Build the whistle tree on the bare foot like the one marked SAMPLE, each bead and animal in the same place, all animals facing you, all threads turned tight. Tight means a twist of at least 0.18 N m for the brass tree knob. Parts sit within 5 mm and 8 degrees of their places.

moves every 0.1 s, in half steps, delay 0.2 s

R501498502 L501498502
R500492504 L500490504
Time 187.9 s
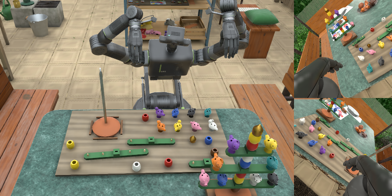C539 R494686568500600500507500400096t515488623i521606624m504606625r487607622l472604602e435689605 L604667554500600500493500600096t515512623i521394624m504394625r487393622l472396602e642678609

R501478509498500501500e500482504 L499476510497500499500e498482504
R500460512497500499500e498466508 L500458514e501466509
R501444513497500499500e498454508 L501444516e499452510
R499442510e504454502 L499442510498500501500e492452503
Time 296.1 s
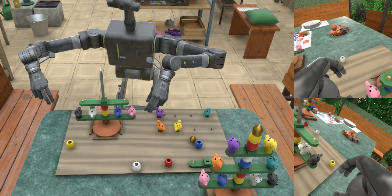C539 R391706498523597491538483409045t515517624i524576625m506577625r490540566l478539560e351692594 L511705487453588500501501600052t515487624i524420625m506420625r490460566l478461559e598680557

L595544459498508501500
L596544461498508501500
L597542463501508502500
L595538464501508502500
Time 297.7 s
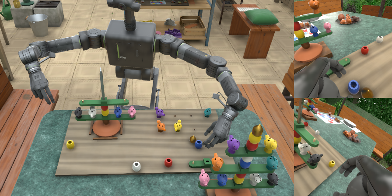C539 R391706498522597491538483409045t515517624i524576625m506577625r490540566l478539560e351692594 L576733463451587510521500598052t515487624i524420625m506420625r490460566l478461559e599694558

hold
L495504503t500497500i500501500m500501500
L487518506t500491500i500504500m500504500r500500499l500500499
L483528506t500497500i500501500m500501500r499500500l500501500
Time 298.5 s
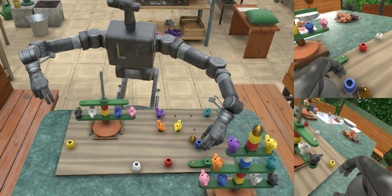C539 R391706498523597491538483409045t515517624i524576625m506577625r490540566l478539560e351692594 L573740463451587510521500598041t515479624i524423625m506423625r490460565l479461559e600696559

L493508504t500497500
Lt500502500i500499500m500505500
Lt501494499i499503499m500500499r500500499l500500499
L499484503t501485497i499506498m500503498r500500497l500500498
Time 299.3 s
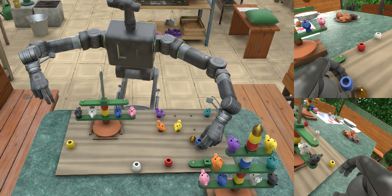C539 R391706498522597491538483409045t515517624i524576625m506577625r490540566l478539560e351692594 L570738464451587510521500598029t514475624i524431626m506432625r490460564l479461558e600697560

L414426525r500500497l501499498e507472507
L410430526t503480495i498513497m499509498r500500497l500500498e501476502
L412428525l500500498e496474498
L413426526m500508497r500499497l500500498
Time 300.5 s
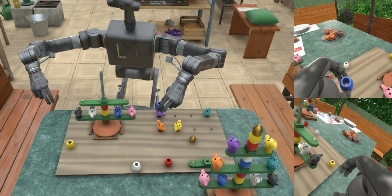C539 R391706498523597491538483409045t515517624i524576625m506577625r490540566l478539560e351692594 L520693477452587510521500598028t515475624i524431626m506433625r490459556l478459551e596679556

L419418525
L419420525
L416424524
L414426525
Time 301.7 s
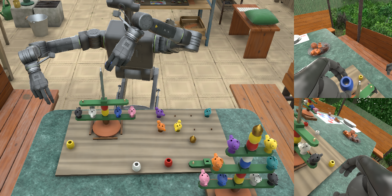C539 R390706498523597491538483409045t515517624i524576625m506577625r490540566l478539560e351692594 L465651491451587511522500598028t515475624i524431626m506433625r490457556l478458551e558649542

L484492508
hold
hold
hold
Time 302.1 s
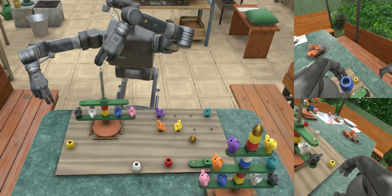C539 R390706498523597491538483409045t515517624i524576625m506577625r490540566l478539560e351692594 L457648494451587511522500598028t515475624i524431626m506433625r490457556l478458551e549645543

L503516501498500497500
L505534497
L506546499500500496500
L506548501
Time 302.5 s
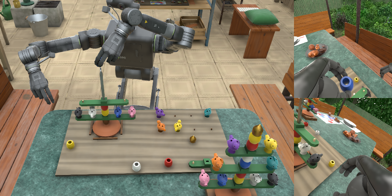C539 R390706498523597491538483409045t515517624i524576625m506577625r490540566l478539560e351692594 L457649493452587511522500598028t515475624i524431626m506433625r490457556l478458551e549645543

L502552503
L503562501e520526490
L503578501e521530489
L504596502e526542486
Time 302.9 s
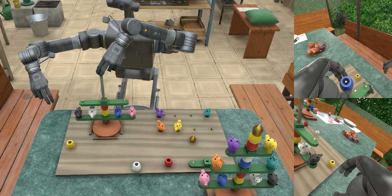C539 R390706498523597491538483409045t515517624i524576625m506577625r490540566l478539560e351692594 L457661493453588510522500598028t515475624i524431626m506433625r490457556l478458551e553650541

L502604503e525542487
L504600502
L502582503
L502562503t502484496i499510497m499506498
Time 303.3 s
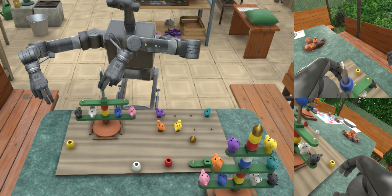C539 R390706498523597491538483409045t515517624i524576625m506577625r490540566l478539560e351692594 L457679493453588510522500598028t515475624i524431626m506433625r490457556l478458551e558657538

L501544502t501495499i500503499m500502499
L503532501t500501500i500499500m500499500
L503518501t500501500i500499500m501499500
Lt500502500i499498500m500498500
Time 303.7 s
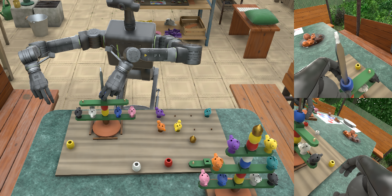C539 R390706498523597491538483409045t515517624i524576625m506577625r490540566l478539560e351692594 L457694493454588510522500598029t515476624i524430626m506433625r490457556l478458551e560663537

Lt500502500i500498500m500497500
Lt500506500i500494500m500494500r500501501l500501501
Lm500493500r500501502l501502503
Lr500502506l501502505
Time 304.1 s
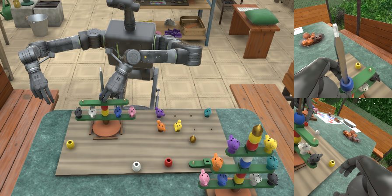C539 R390706498523597491538483409045t515517624i524576625m506577625r490540566l478539560e351692594 L457696493454588510522500598034t515478624i524428626m506430625r490457556l478458551e561665536

Lr500501504
L508484502r500503504
L522464501r500502503l500500502
L538452500497502499500r500501503
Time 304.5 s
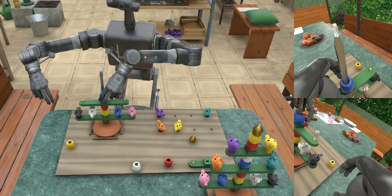C539 R390706498523597491538483409045t515517624i524576625m506577625r490540566l478539560e351692594 L457696493454588511522500598045t515483624i524423626m506424625r490459561l479461556e561665536

L552458500496508498500r500500502l500500502e536488515
L568482502496514493500t500505500i500496499m500495500r500500502l500500502e549502519
L585514503493522488500r500500502e563520522
L595542502489528483500i500496500r500499501e568538521
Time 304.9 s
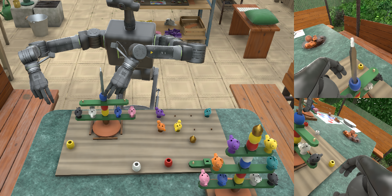C539 R390706498523597491538483409045t515517624i524576625m506577625r490540566l478539560e351692594 L465688493455589510525501597045t515483624i524423626m506424625r490461564l479461558e565663539

L597548496487532482500r500499501e568540526
L594548495488532484500l501500501e559536527
L593550494489532483500
L591554490488532481500
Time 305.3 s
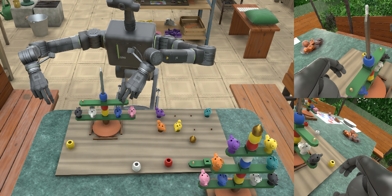C539 R391706498523597491538483409045t515517624i524576625m506577625r490540566l478539560e351692594 L485696492467594511544505590054t515488624i524418625m506419625r490460566l478461559e579668544

L589556487488532481500
L585560489488532484500
L579562495488532484500
L577566499487532482500
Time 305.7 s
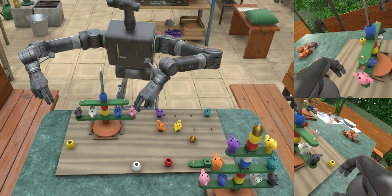C539 R390706498523597491538483409045t515517624i524576625m506577625r490540566l478539560e351692594 L504708490482598509564505577055t515488624i524418626m506419625r490460566l479461560e589676549

L575568503487530482500
L566562503489528483500e525520525
L551548506493522488500e520514521
L531530504495514492500e513510513
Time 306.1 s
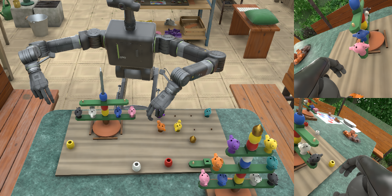C539 R391706498523597491538483409045t515517624i524576625m506577625r490540566l478539560e351692594 L520723489495600503579502561055t515488624i524418626m506419625r490460566l479461560e597684555

Le506506506
L501500502499502498500
hold
hold
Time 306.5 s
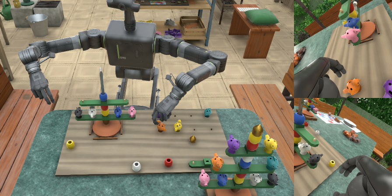C539 R391706498523597491538483409045t515517624i524576625m506577625r490540566l478539560e351693593 L526728490500600500584500554055t515488624i524418626m506419625r490460566l479461560e600686558

L501498502
hold
hold
L498498501
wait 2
L501498502
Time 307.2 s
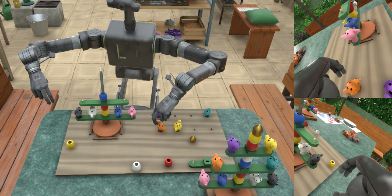C539 R391706498523597491538483409045t515517624i524576625m506577625r490540566l478539560e351692593 L525728490500600500584500554055t515488624i524418626m506419625r490460566l479461560e599686558

hold
L501500502t500497500i500503500m500502500
L501514502t501494500l500500499
L501530502t500498500i500502500l500501500
L501538502t500494500i499503500m500503500l500500499
L501536502t500498500i500503500l500500501
L499532503t500493500i500508500m500507500
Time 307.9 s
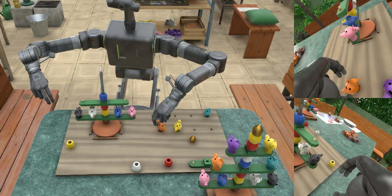C539 R391706498523597491538483409045t515517624i524576625m506577625r490540566l478539560e351692593 L526731490500600500584500554049t515485624i524421626m506420625r490460566l479461559e599687558

L499528503t500491500i500511500m500511500
L501516502t500495500i500502500m500502500l500500499
L501504502t500501500i500502500m500501500l500500499
Lt500495499i500504499m500502499
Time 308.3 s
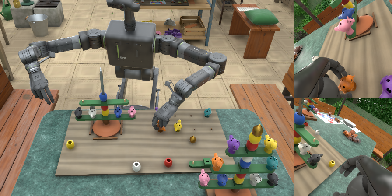C539 R391706498523597491538483409045t515517624i524576625m506577625r490540566l478539560e351692593 L525739490500600500584500554035t515478624i524428626m506427625r490460566l479461560e600689558

L501494502t501487497i499510498m500508498r500500497l500500498
L501474502t502481495i499511497m500510497l501500497
L499450503r500500497
L488428503500504500500t502481495i498511497r500500497l501499497e493474493
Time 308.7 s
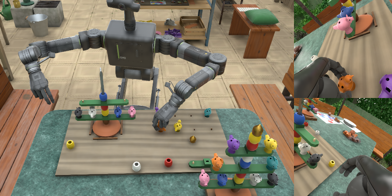C539 R391706498523597491538483409045t515517624i524576625m506577625r490540566l478539560e351692593 L526739490500600500584500554031t515476624i524430625m506430625r490460565l479461558e600690558

L472416504500508500500m499509498r500500497e481466481
L453410504500514500500t502481495r500500497l500500498e469466470
L440412507500518500500t502480494i499512497r500500497l500500498e460466463
L432418508500522500500t502479494m500509497l500500498
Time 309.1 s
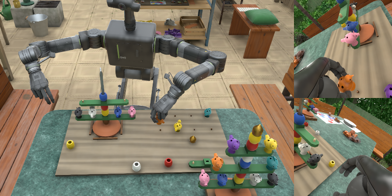C539 R391706498523597491538483409045t515517624i524576625m506577625r490540566l478539560e351692594 L522724490500600500586500551030t515476624i524431625m506431625r490460561l479460555e598685556

L427416508500524500500r500499497l500499498
L426422511500524500500l500499498
L425424512500524500500t502479494
L423426513500524500500r499499499l500499499e433462464
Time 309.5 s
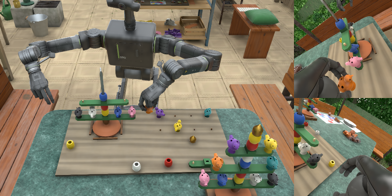C539 R391706498523597491538483409045t515517624i524576625m506577625r490540566l478539560e351692594 L507707491500600500593500536030t515476624i524431625m506431625r491460558l479460552e589678548

L420426512498526501500e423458463
L421430514498528501500e420464467
L426440514500526500500r500498499e421472472
L447474510500518500500e442484480
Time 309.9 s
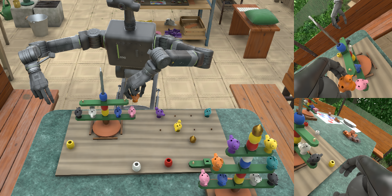C539 R390706498523597491538483409045t515517624i524576625m506577625r490540566l478539560e351692594 L491693493500600500598500519030t515476624i524431625m506431625r490459557l478458551e575670541

L468510506500510500500
L491518501501504502500
L501508502
hold
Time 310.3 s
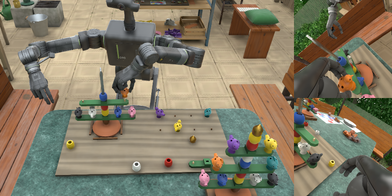C539 R390706498523597491538483409045t515517624i524576625m506577625r490540566l478539560e351692594 L481689494501600500600499507030t515476624i524431625m506431625r490457556l478458551e564667536

L502498503498500501500
hold
hold
L503508501496502500500
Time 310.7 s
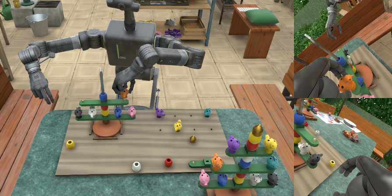C539 R390706498523597491538483409045t515517624i524576625m506577625r490540566l478539560e351692594 L481690495500600500600500507030t515476624i524431625m506431625r490457556l478458551e564668536

L504516502493502500500
L504520502
L504518502t501484496i498509498m500507497
L503518501498500501500t500494499i499503499m500503499
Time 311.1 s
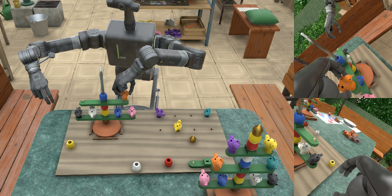C539 R390706498523597491538483409045t515517624i524576625m506577625r490540566l478539560e351692594 L481692494500600497600500506030t515476624i524431625m506431625r490457556l478458551e565669536

L503514501t500501500i500499500m500499500
L502508503t500501500m500499500
Lt500501500i500498500m500498500
Lt500502500i500498500m500498500
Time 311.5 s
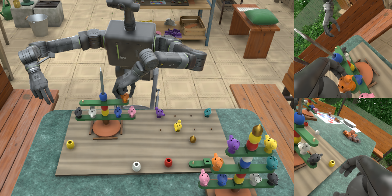C539 R390706498523597491538483409045t515517624i524576625m506577625r490540566l478539560e351692594 L481696494500600496600501506032t515477624i524430625m506430625r490457556l478458551e566671536

Lt500505500i500494500m500494500r500501501l500501501
Lt500508500i500493500m500492500r500501502l500501504
Lt500506500r500502506l500501503
Lr500501504l501502506
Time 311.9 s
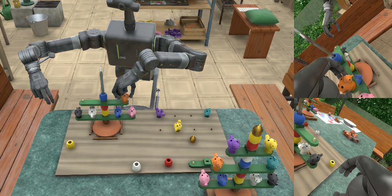C539 R390706498523597491538483409045t515517624i524576625m506577625r490540566l478539560e351692594 L481696494500600496600501506038t515479624i524427625m506427625r490457556l478459551e566671536

Lr500503504l500500503
L501484502r500502503l500500503
L499460503r500501503l500500502
L508442505r500500502
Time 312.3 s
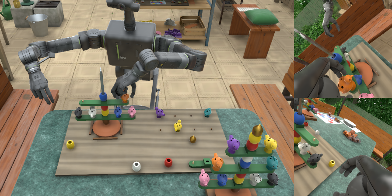C539 R390706498523597491538483409045t515517624i524576625m506577625r490540566l478539560e351692594 L481696494500600496600501506049t515485624i524421625m506421625r490460562l478460557e566671536

L527442505497502499500r500500502e504474510
L557458504496506500500t500502500i500497500m500498500r500499502l501500501e530484517
L588482504494508501500e558506525
L607506506491510501500e576526530
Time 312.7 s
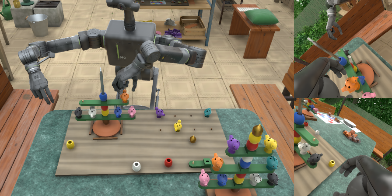C539 R390706498523597491538483409045t515517624i524576625m506577625r490540566l478539560e351692594 L484686495500600495600501504050t515486624i524421625m506420625r490461565l478461559e565667537

L612514510489510502500e580526537
L609522516491510501500
L605528524491510501500
L601538529491512501500
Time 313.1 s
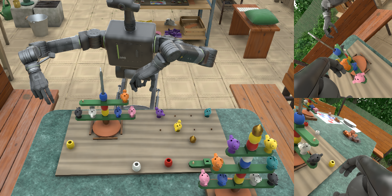C539 R391706498523597491538483409045t515517624i524576625m506577625r490540566l478539560e351692593 L505687496498599489600502498054t515487624i524419625m506419625r490460566l479461559e580670544

L598546533489512502500
L595550535489512502500
L593552539489512502500e567534576
L591552540491512501500e559528579
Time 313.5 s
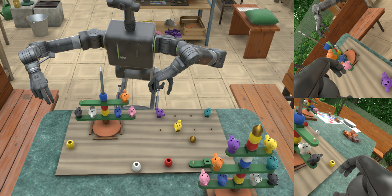C539 R390706498523597491538483409045t515517624i524576625m506577625r490540566l478539560e351692594 L523694501496598482599503490054t515487624i524419625m506419625r490460566l479461559e596679555

L592550537491510501500e551522581
L592548534491510501500
L593548536491510501500
L593550536491510501500
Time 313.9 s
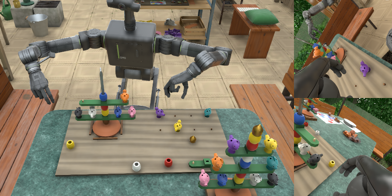C539 R391706498523597491538483409045t515517624i524576625m506577625r490540566l478539560e351692593 L542705508493597475598503482054t515487624i524419625m506419625r490460566l479461559e609685572

L594548533491510501500
L596546532491510501500
L597544531491510501500
L596542529490510499500
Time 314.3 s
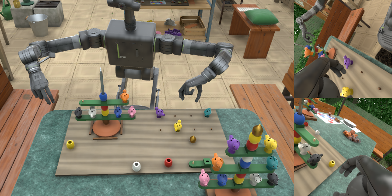C539 R391706498523597491538483409045t515517624i524576625m506577625r490540566l478539560e351692594 L564717516489594469597502474054t515487624i524419625m506419625r490460566l479461559e616688589

L596542529493510500500
L587538526493508500500
L569530520494506499500e504506526
L542518514497504499500
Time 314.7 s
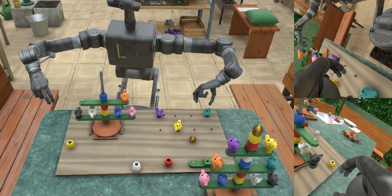C539 R391706498523597491538483409045t515517624i524576625m506577625r490540566l478539560e351692593 L584726521486592464595501467054t515487624i524419625m506419625r490460566l479461559e618688602

L518504505
L504498502
hold
hold
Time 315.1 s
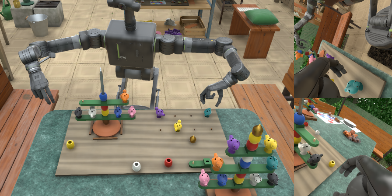C539 R391706498522597491538483409045t515517624i524576625m506577625r490540566l478539560e351692593 L592730523485591462594501465054t515487624i524419625m506419625r490460566l479461559e618688605

hold
hold
L497496502
hold
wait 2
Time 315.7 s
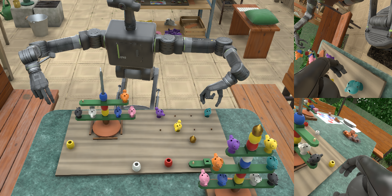C539 R391706498522597491538483409045t515517624i524576625m506577625r490540566l478539560e351692593 L592729523486592462594500465054t515487624i524419625m506419625r490460566l479461559e618688605

L497514495t500498500i499501500m500501500
L495528489t501492500i499504500m500503500r500500499l500500499
L494536487t500498500i500501500m500501500r499500500l500501500
L494532487t500492500i500504500m500504500r500500499l500500499
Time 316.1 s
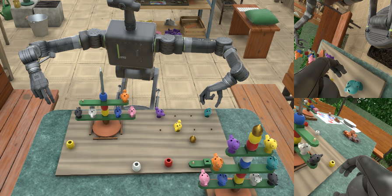C539 R391706498523597491538483409045t515517624i524576625m506577625r490540566l478539560e351692593 L591730523486591462594500465053t515487624i524419625m506419625r490460566l479461559e618688605

L495530489t500499500i500502500m500502500r500500501l500500501
L495524492t500494500i500508500m500507500
L498514497t500497500i500511500m500511500
Lt500497500
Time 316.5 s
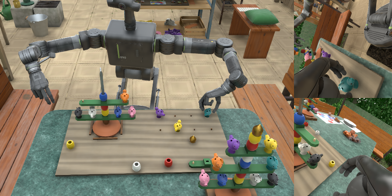C539 R391706498522597491538483409045t515517624i524576625m506577625r490540566l478539560e351692593 L590739520486592463594500465043t515480624i524423625m506423625r490460566l479461559e618689602

Lt500497500i500505500m500505500
L501494502t500497500i500498500m500498500
L501474502t500493499i499504499m500504499r500500499l500500499
L496450500t501485496i499509498m500509497r500500497l500500497
